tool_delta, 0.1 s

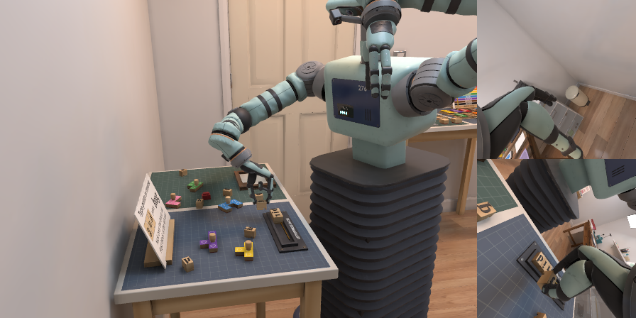R 50 427 937, 1 95 -31, 100 0 1, 13, tips 13 20 105, 13 54 106, 6 37 53. L 231 90 646, 0 100 -1, 18 1 98, 81, tips 13 10 103, 18 -89 104, 3 -90 105. Base. Camera 497, -1 31 95, 100 4 0

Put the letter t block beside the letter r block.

R474534511497500490487t501515496i502486495m500500500 L500499500 B500500500
